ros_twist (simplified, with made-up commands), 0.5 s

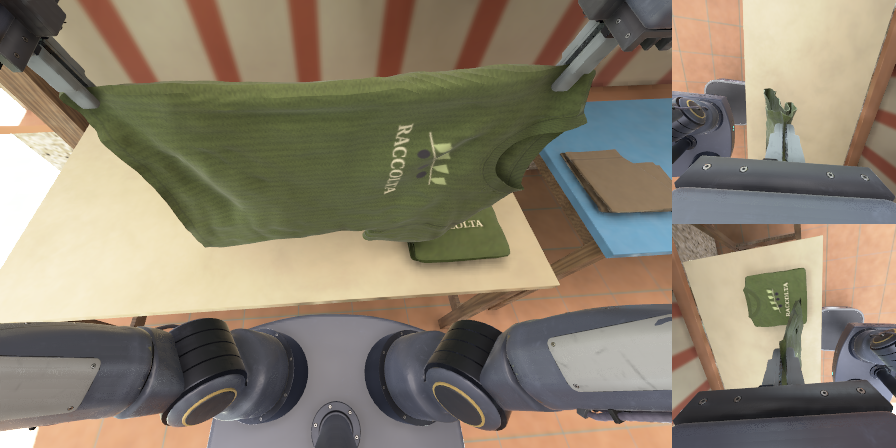R 386 -292 534, 17 2 -99, -98 -7 -17, 6. L 344 310 534, 17 1 -99, 98 7 17, 4. Base. Camera 39 0 732, 52 0 -86, 1 -100 0

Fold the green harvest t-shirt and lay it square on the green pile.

right_twist: {linear: {x: -0.001, y: 0.004, z: 0.002}, angular: {x: 0.00, y: 0.00, z: 0.00}}
right_gripper: {position: 0.007}
left_twist: {linear: {x: -0.001, y: 0.004, z: -0.001}, angular: {x: 0.00, y: 0.00, z: 0.00}}
left_gripper: {position: 0.005}
cmd_vel: {linear: {x: -0.019, y: 0.281}, angular: {z: -0.001}}
